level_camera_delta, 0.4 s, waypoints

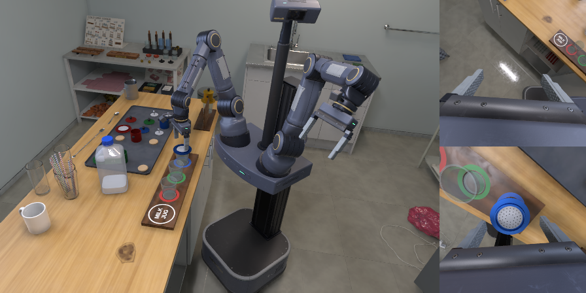R -134 853 1255, 0 100 0, -52 0 86, 101. L 328 522 787, -47 83 -30, -54 0 84, 110. Base. Camera 992, 3 57 82, 100 -6 0

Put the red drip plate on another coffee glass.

R372506601499506500504 L500500500500500500500
